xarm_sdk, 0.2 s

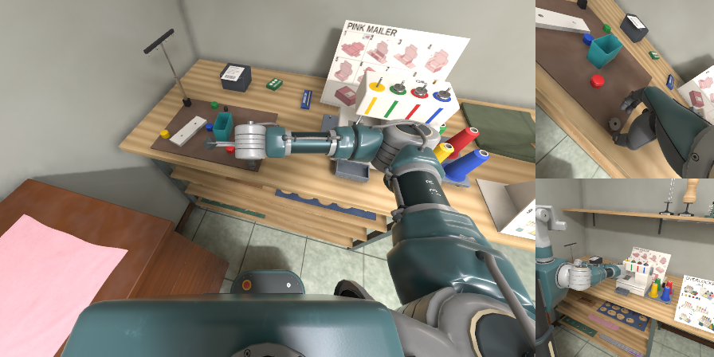R 499 51 49, 0 1 -100, 100 -1 0, 47, tips 15 16 125, 24 77 126, 6 78 126, -10 40 66, -21 39 59. Base. Head 0 59. Camera 122 -2 542, 52 0 -86, 0 -100 0
arm.set_servo_cartesian([499.3, 51.3, 49.1, 179.7, -0.5, 89.4])
arm.set_gripper_position(414)
arm.move_thumb(14.9, 15.8, 124.6)
arm.move_index(24.0, 77.2, 125.6)
arm.move_middle(6.4, 78.0, 125.7)
arm.move_ring(-9.9, 39.9, 65.9)
arm.move_little(-21.2, 38.9, 59.3)
base.move(0.0, 0.0, 0.0)
head.move(-0.1, 58.8)

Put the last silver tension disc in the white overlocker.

arm.set_servo_cartesian([499.3, 51.3, 45.3, 179.8, -0.3, 89.1])
arm.set_gripper_position(396)
arm.move_thumb(15.0, 18.3, 124.6)
arm.move_index(24.0, 74.2, 125.6)
arm.move_middle(6.4, 75.0, 125.7)
arm.move_ring(-10.0, 40.0, 65.4)
arm.move_little(-21.0, 39.5, 58.6)
base.move(-0.1, 0.0, 0.0)
